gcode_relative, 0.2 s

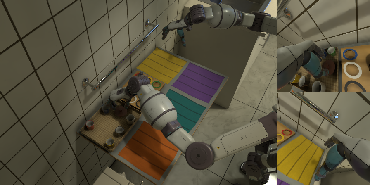R 833 -160 166, 0 0 -100, 100 0 0, 119, tips 21 -14 152, 30 130 154, 6 130 155. L 887 385 66, -1 0 -100, -89 -46 0, 42, tips 21 -26 153, 30 -89 154, 5 -89 154. Base. Camera 310 1066 1278, 35 -52 -78, -85 -52 -2

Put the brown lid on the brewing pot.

T2 G91 G1 X0.0 Y0.1 Z-1.3
